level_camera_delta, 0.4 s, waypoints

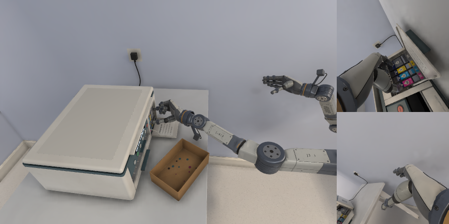R 456 580 833, -98 19 5, 4 -2 100, 96, tips 15 -12 123, 21 106 124, 4 106 125, -13 107 122, -28 104 102. L -100 594 669, -99 14 0, 0 0 -100, 47, tips 15 -4 125, 15 -89 126, 6 -44 75, -10 -40 66, -21 -39 59. Camera 1448, -4 65 76, 100 7 0

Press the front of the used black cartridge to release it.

R500500500 L489505504499500499499t500500500i501499500m500500500l500500500
